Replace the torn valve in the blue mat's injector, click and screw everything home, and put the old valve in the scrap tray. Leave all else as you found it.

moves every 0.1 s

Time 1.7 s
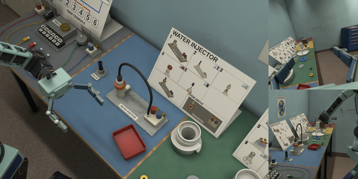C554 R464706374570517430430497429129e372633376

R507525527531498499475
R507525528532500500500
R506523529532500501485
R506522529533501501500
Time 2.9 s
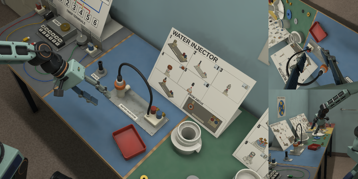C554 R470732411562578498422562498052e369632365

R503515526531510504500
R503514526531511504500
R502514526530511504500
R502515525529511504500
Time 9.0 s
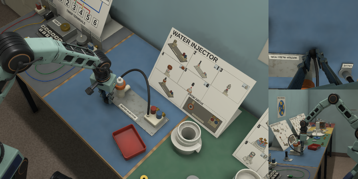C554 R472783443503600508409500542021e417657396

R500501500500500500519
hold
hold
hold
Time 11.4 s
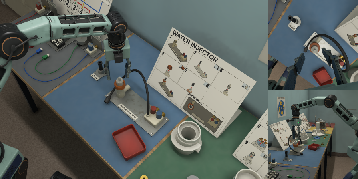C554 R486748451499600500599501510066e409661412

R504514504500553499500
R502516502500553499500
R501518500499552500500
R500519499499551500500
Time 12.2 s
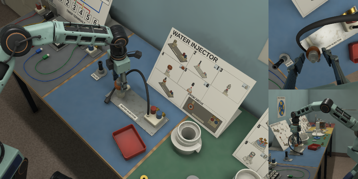C554 R487764451500600500548500412066e408670421

R500501500500501500500
hold
hold
hold
R500499500500500499491
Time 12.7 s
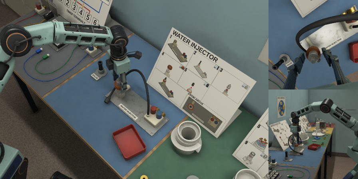C554 R487764451500600500547500412066e408670422

R501499500500500500460
R501500500500500500460
R501501500500500500460
R500501500500500500490
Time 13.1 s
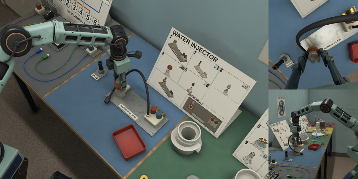C554 R487764451500600500547500412048e408670422

R500501500500496500490
R500501500500477500490
R500500500500457500500
R501500500501446500500
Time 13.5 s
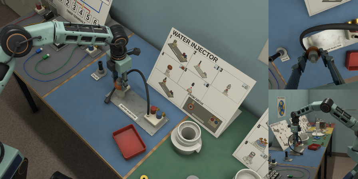C554 R487764451500600500566500424048e409669420

R500500500501445500500
R500500501501444500500
R500500501501446500500
R500500501502446500500
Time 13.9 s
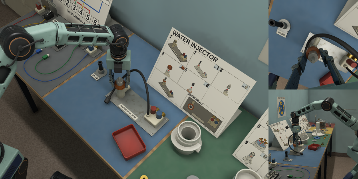C554 R487764451501600499600500508047e412667416

R500500501502446501500
R499500501501445501500
R499500501501445501500
R499500501501445501500
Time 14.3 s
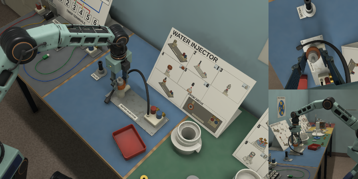C554 R487764451501600499570500571047e414665411

R499500501501446501500
R499499500501445501500
R499499500501446501500
R499499500501446501500
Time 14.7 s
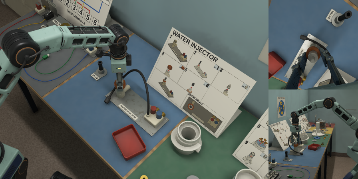C554 R487764451501600499486501599047e417664406

R498499500501446501500e511499485
R499499500501446501500
R499499500501445501500
R499499499501446501500
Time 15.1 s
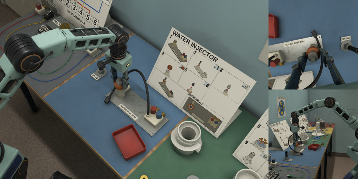C554 R487764451501600499424501565047e421664401

R499499499501446501500
R499499499501446501500
R499499499501446501500
R499498499501447501500
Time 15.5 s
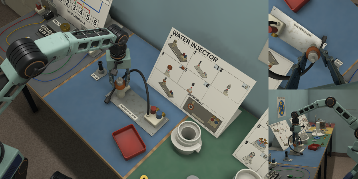C554 R487764451501600500401501489047e424664396

R500498499500445501500
R500498499500446501500
R500498500500446501500
R500498500500445501500
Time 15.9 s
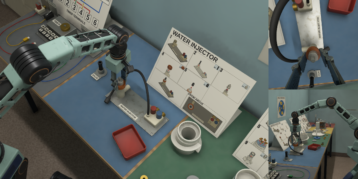C554 R487764451501600500449500414047e428666392

R500498500500446501500
R500498500500445501500
R500498500501445500500
R501498500501445500500
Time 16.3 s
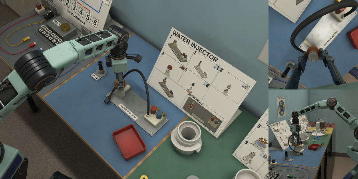C554 R487764451500600500528500404047e431668388

R501497501500450500500
R500498501501469500500
R500498501501489500500
hold
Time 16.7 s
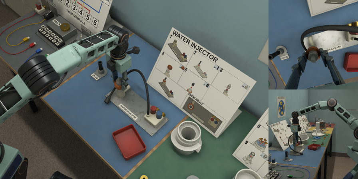C554 R487764451500600500570500428047e433669386

hold
R500498501500500500512
hold
hold
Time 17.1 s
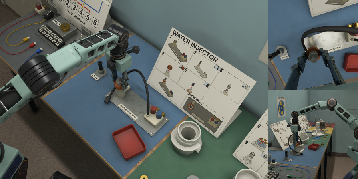C554 R487763451500600500570499429056e433669386

hold
R500501499500504501500
R500500499500523501500
R500501500500543500500
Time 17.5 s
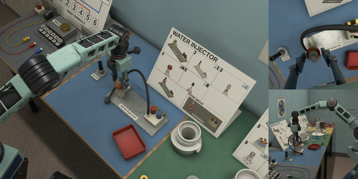C554 R487763451499600500559500420060e433669387

R500500501500552500500
R500500500499553500500
R500500499499553500500e494496507
R499501500500553500500
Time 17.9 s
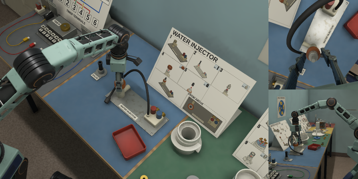C554 R487763451500600500485500401060e430667390

R500501500500554500500
R500500501499554500500
R500499501499552500500
R500500500499553500500
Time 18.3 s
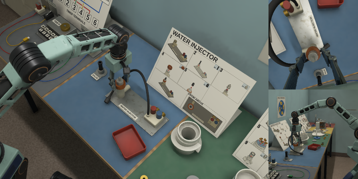C554 R487763451500600500418500443060e426665394

R500500499500553501500
R501500500500553500500
R500500500499553500500
R499500501499553501500
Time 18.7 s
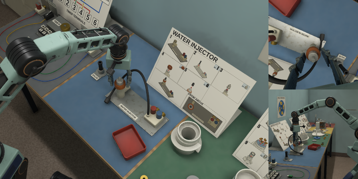C554 R487763451500600500402500519060e423664399

R500500500499554500500
R501501499499553500500
R500501500500553500500
R500501500500553500500
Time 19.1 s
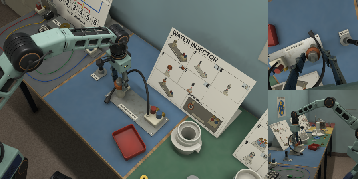C554 R487763451500600500437500578060e420664403

R500500500499554500500
R500500500499553500500
R500500500500552500500
R500500500500553500500
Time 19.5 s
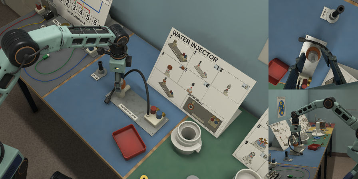C554 R487763451500600500523500597060e416664408

R500500500499553501500
R500501500499553501500
R500501500499553500500
R500501500499553500500
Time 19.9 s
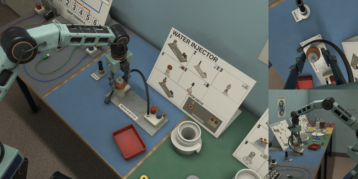C554 R487763451500600500586500551060e414666413

R500500500499553500500
R500500500500553500500
R500500500500553500500
R500501499499552500500e495503508
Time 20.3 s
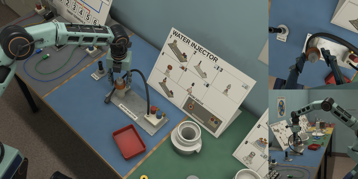C554 R487763451500600501596500474060e411668417

R500501500499553500500
R500500500499550500500
R500500500499530500500
R500500500500511500500
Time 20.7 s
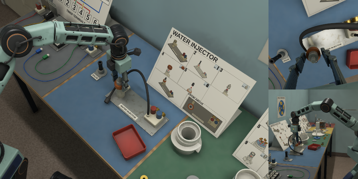C554 R487764451500600500562500422060e409669420

hold
hold
R500500501500500500460
R500500500500500500460
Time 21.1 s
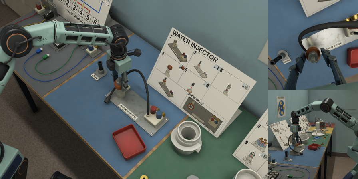C554 R487763451500600500559500419057e409669420

R500500500500499500460
R500500500500499500460
R500500500500500500490
R500500500500500500490
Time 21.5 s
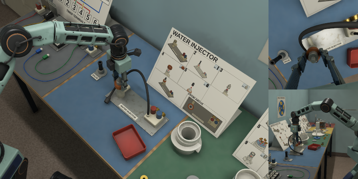C554 R487763451500600500559500419049e409669420

R500500500500496500490
R500500500500477500500
R500500500500456500500
R500500500501446500500
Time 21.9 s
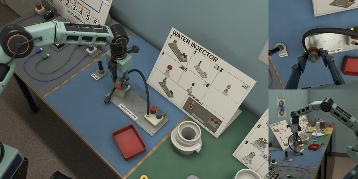C554 R487763451500600500583500444049e410668419

R500500500501445500500
R500500500501444500500
R500500500501445500500
R500500500501444500500
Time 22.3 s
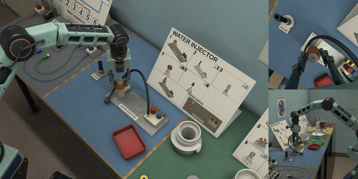C554 R487763451500600499597500523049e413666414

R500500500501445500500
R500500500501446500500
R500500500501445500500
R500500500501444501500
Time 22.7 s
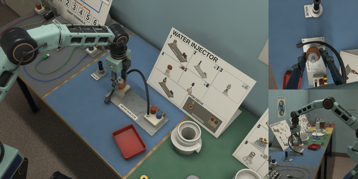C554 R487763451500600499548501588049e415665410

R500500500501445501500
R500500500502445500500
R500499500502444500500
R500499500502445500500
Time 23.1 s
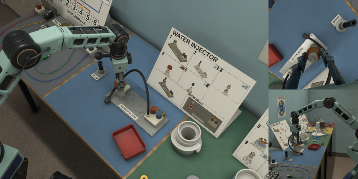C554 R487763451501600499477501597049e418664405

R500499500502444501500
R500499500501444501500
R500499500501445501500
R500499500502444501500
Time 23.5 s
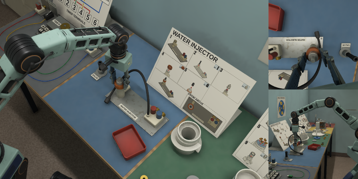C554 R487763451501600499408501540049e422664401

R500499500502444501500
R500499500501444501500
R500499500501445501500
R500499500501446501500
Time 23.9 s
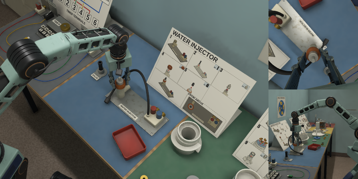C554 R487763451501600500409501458049e425664396

R500499500500445501500e511506487
R500499500500444501500
R500499500501444501500
R500499500501444500500
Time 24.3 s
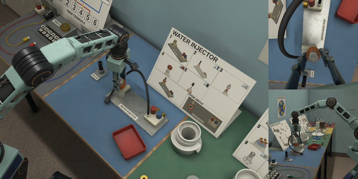C554 R487763451500600500470500405049e429666391

R499499500501444500500
R499499500501445500500
R499499500501449500500
R500499499501468500500
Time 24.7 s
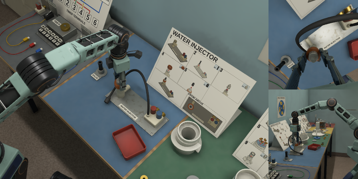C554 R487763451500600499549499413049e433669387

hold
hold
hold
R500499499501500501510
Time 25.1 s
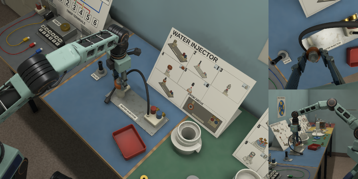C554 R487763451500600500558499418049e433669386

hold
R500499500
R499500500500500500500
R499500500500513500500
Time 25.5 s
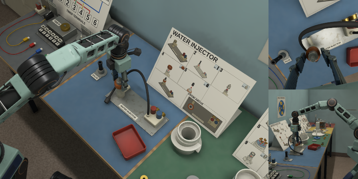C554 R487763451500600500558500418059e433669386

R500500500500535500500
R500500501499550500500
R500500501499555500500
R500500500500555500500
